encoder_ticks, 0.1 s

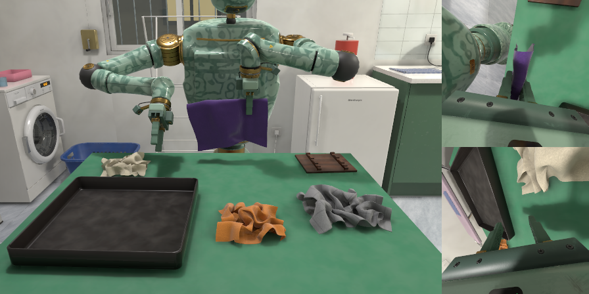R joints 71 61 -85 140 54 -96 21, 454 -223 99, 66 1 -75, -75 -3 -66, 55. L joints 94 27 -78 125 143 -122 53, 326 72 186, -17 -1 -98, 98 3 -17, 15. Torso joints 283. Base. Camera 1461 57 479, -93 -7 -36, -7 100 -1
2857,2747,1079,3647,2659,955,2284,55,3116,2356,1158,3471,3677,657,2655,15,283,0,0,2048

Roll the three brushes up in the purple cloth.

2857,2747,1079,3646,2659,955,2284,55,3116,2356,1159,3470,3678,657,2654,8,283,0,0,2048
